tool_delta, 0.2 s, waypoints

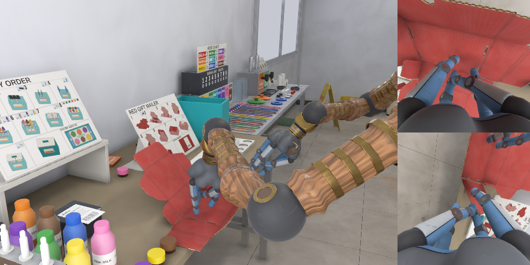R 223 519 1252, -64 77 2, -50 -43 75, 0, tips 0 27 160, 33 5 190, -1 36 190, -32 4 190. L 19 570 1098, -12 95 28, 50 30 -81, 0, tips 0 -29 159, 29 0 189, -1 -37 190, -30 9 190. Base. Camera 1377, 0 29 96, 100 0 0

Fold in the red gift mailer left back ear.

R521500497504496482500t500501499i500500500m500497500 L479513488490499484500t500498498i503495501m500503499r497488500 B500500500
